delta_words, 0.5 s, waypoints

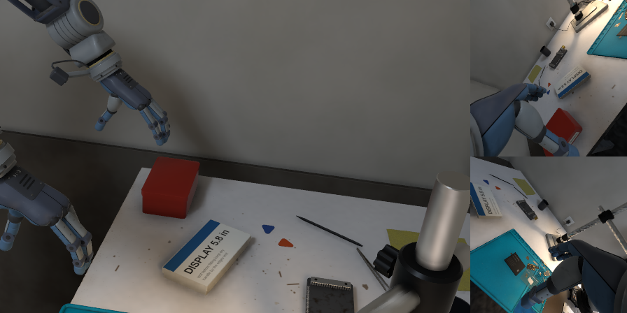R -191 482 580, 0 100 0, 99 0 -13, 81, tips 13 -10 103, 18 89 104, 3 90 105, -11 90 102. L -145 522 959, 0 100 0, -97 0 26, 81, tips 13 20 98, 18 -97 100, 3 -98 101, -11 -98 97. Camera 715, 4 50 87, 100 -8 0

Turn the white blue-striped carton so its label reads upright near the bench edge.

R right 0 L right 85 down 57 near 61 cw 7 tipright 1 close 24t502459507i499523506m500513502r500500500
